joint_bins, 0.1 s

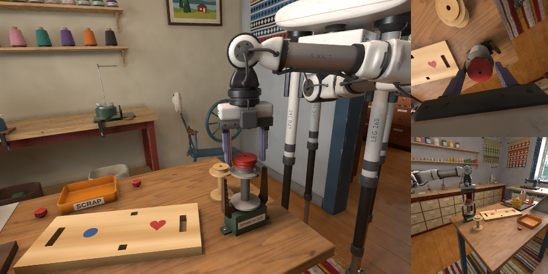R joints -55 99 80 107 78 97 78, 709 3 186, -1 1 -100, -75 66 1, 69. Torso joints 637. Base. Camera 1096 280 385, -66 -69 -30, -71 70 -5

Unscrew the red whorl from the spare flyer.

128 128 128 128 128 128 128 161 128 128 128 128
